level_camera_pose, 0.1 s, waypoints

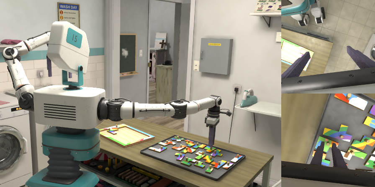R 427 646 1626, 0 100 0, -45 0 -89, 26. L -494 291 1817, 0 100 0, -97 0 26, 128. Base. Camera 697, 0 21 98, 100 -2 0
R607662656500600500455500411026 L376573704500600500403500526128 B500500500

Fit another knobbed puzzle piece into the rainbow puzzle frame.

R607667657500600500455500411026
